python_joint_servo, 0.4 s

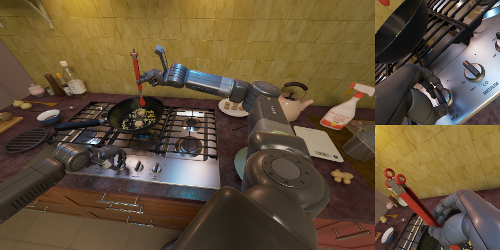R joints 79 68 -73 98 44 -37 125, 629 -339 302, 67 64 -37, 67 -74 -5, 6, tips 16 35 124, 24 56 125, 7 56 124, -10 43 56, -22 42 51. L joints 79 13 -96 79 74 -43 10, 504 -84 31, 0 1 -100, -50 87 0, 21, tips 18 -28 123, 24 -68 124, 4 -60 122, -10 -43 56, -22 -41 51. Torso joints 380. Base. Head -46 42. Camera 52 -61 569, 52 -53 -67, -72 -70 0
right.servo_j([1.382, 1.186, -1.274, 1.716, 0.762, -0.640, 2.179])
right.gripper.move(0.006)
right.move_thumb(0.016, 0.035, 0.124)
right.move_index(0.024, 0.056, 0.125)
right.move_middle(0.007, 0.056, 0.124)
right.move_ring(-0.010, 0.043, 0.056)
right.move_little(-0.022, 0.042, 0.051)
left.servo_j([1.373, 0.232, -1.673, 1.376, 1.290, -0.753, 0.179])
left.gripper.move(0.021)
left.move_thumb(0.018, -0.028, 0.123)
left.move_index(0.024, -0.068, 0.124)
left.move_middle(0.004, -0.060, 0.122)
left.move_ring(-0.010, -0.043, 0.056)
left.move_little(-0.022, -0.041, 0.051)
torso.move(0.380)
base.move(0.000, 0.000, 0.000)
head.move(-0.801, 0.732)

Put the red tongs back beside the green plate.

right.gripper.move(0.000)
right.move_thumb(0.017, 0.051, 0.119)
right.move_index(0.022, 0.049, 0.123)
right.move_middle(0.005, 0.051, 0.121)
right.move_little(-0.021, 0.042, 0.051)
left.servo_j([1.372, 0.231, -1.673, 1.375, 1.291, -0.755, 0.178])
left.gripper.move(0.006)
left.move_thumb(0.019, -0.061, 0.108)
left.move_index(0.021, -0.053, 0.119)
left.move_middle(0.005, -0.051, 0.118)
left.move_ring(-0.011, -0.042, 0.056)
left.move_little(-0.021, -0.042, 0.052)
